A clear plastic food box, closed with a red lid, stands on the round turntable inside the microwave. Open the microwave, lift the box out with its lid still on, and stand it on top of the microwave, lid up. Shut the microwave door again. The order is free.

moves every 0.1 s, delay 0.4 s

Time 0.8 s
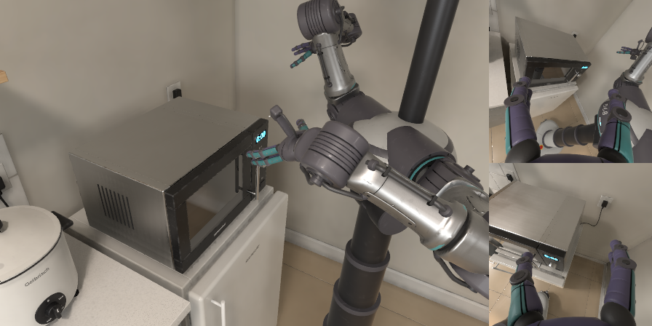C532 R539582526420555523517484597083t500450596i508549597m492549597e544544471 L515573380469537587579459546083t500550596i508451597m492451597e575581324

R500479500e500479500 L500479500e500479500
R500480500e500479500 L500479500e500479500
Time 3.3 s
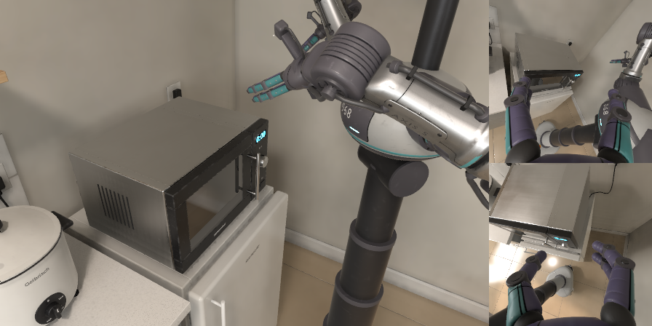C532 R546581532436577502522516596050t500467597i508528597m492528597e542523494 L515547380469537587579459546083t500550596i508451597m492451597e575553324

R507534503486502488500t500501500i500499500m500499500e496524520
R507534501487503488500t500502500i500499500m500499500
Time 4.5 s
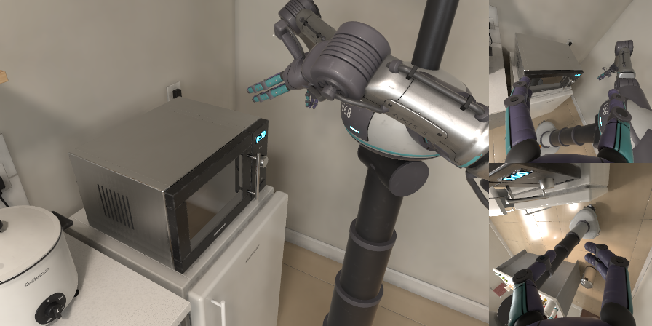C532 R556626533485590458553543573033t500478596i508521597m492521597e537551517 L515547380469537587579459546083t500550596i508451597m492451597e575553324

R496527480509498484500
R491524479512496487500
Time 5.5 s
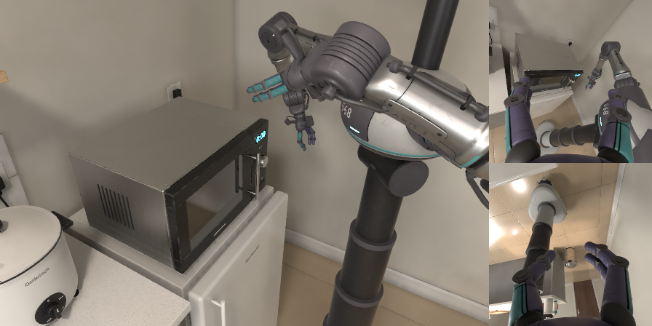C532 R553652514532593485562491578032t500478596i508521597m492521597e523561507 L515547380469537587579459546083t500550596i508451597m492451597e575553324

R483497480518497503500
R482496481517498506500
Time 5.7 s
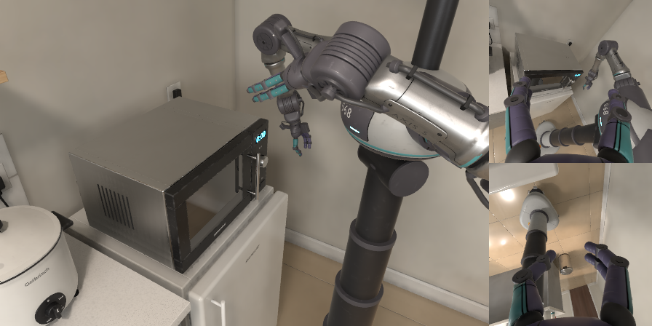C532 R549654510535594499559479578032t500478596i508521597m492521597e520561503 L515547380469537587579459546083t500550596i508451597m492451597e575553324

R483496482517498508500
R483496483516498510500
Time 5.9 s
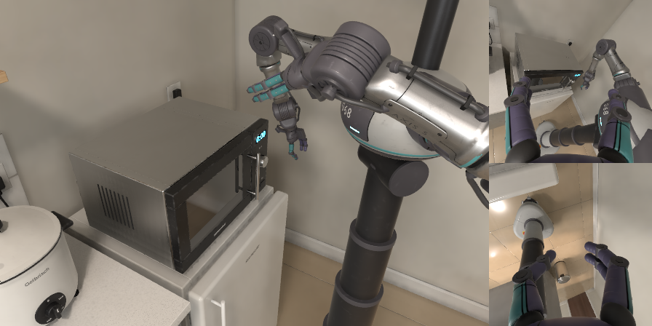C532 R546654506536593513558467575032t500478596i508521597m492521597e516561498 L515547380469537587579459546083t500550596i508451597m492451597e575553324

R484497484514497512500
R484498486511497514500
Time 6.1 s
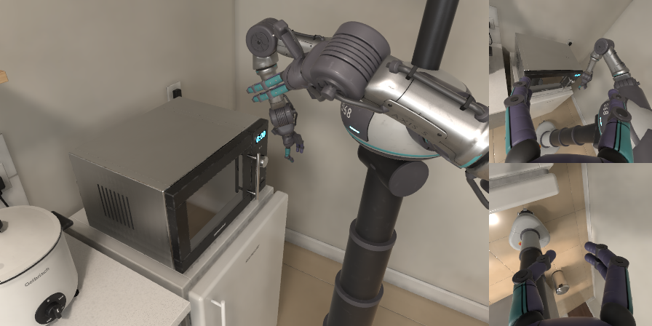C532 R542654501533591526557459571032t500478596i508521597m492521597e514561494 L515547380469537587579459546083t500550596i508451597m492451597e575553324

R486498487510497515500
R487499488508496516500
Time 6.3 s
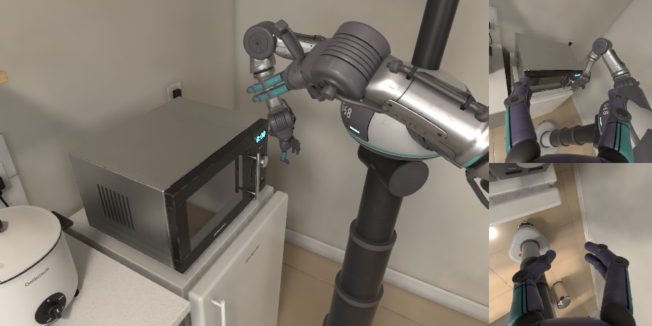C532 R538653497527589538559454566032t500478596i508521597m492521597e512562490 L515547380469537587579459546083t500550596i508451597m492451597e575553324

R488499489507495517500
R489500490505495517500
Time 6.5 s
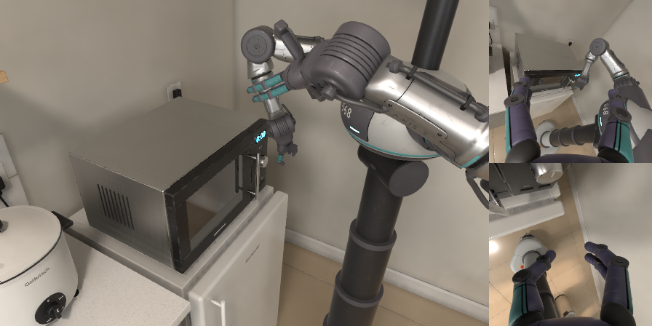C532 R534652494518586548562452562032t500478596i508521597m492521597e511563484 L515547380469537587579459546083t500550596i508451597m492451597e575553324

R490500492503495517500
R492500494502495518500
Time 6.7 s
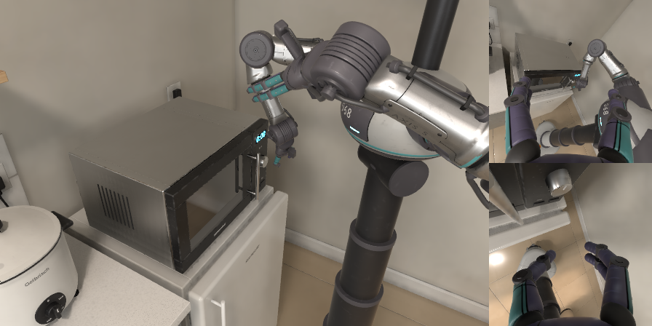C532 R531652491507584554566455560032t500478596i508521597m492521597e509565480 L515547380469537587579459546083t500550596i508451597m492451597e575553324

R493500494502494518500
R494500495501494517500
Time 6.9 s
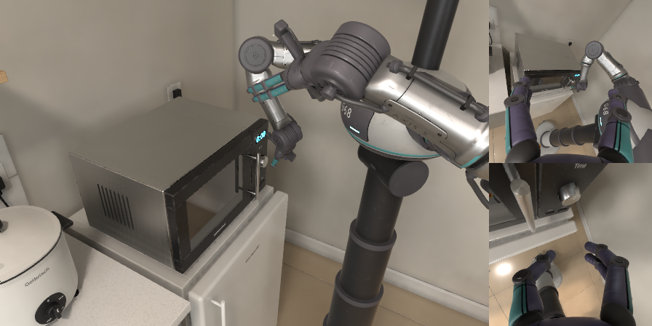C532 R528652489495581558569461561032t500478596i508521597m492521597e509567476 L515547380469537587579459546083t500550596i508451597m492451597e575553324

R496500497500493517500
R497499498499493516500
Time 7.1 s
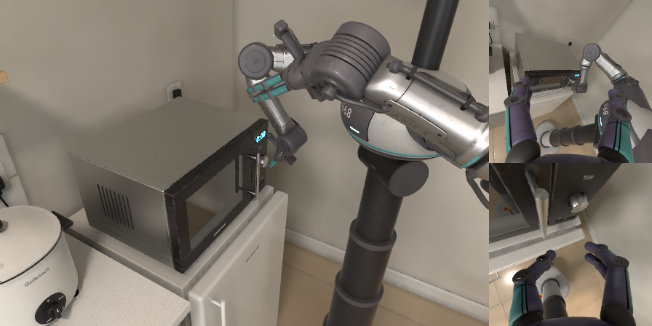C532 R526652487482578560571468563032t500478596i508521597m492521597e508570473 L515547380469537587579459546083t500550596i508451597m492451597e575553324

R498498499499493514500
R499498500499494510500
